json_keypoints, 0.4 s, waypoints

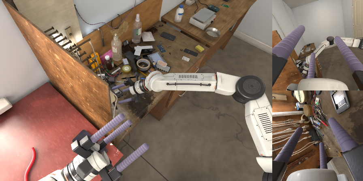R 851 -181 121, 63 47 -62, 15 -86 -49, 84. L 566 52 530, -20 -93 31, -98 18 -8, 95. Camera 464 179 959, 33 -44 -83, -75 -66 5
{"right": {"points": [775.7, -236.8, 196.0, 843.2, -136.3, 146.7, 859.0, -225.3, 95.9]}, "left": {"points": [589.5, 163.5, 492.6, 509.3, 62.4, 525.1, 622.0, 41.4, 534.4]}}

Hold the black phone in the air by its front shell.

{"right": {"points": [802.5, -225.8, 193.8, 860.5, -151.4, 103.4, 882.6, -252.2, 94.0]}, "left": {"points": [571.6, 134.0, 496.8, 486.6, 41.5, 540.7, 597.9, 12.9, 545.3]}}
